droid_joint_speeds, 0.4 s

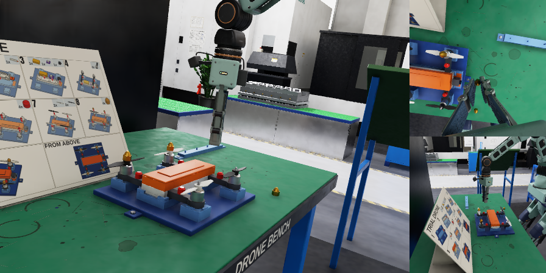R joints -31 36 -25 96 18 52 -26, 537 109 104, 1 0 -100, 41 -91 1, 15. Torso joints 345. Base. Camera 109 888 287, 50 -84 -21, -84 -53 13

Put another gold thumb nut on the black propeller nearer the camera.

[0.02, -0.24, 0.33, 0.25, -0.27, -0.12, -0.92, 0.92, 0.000, 0.000, 0.000, 0.000]
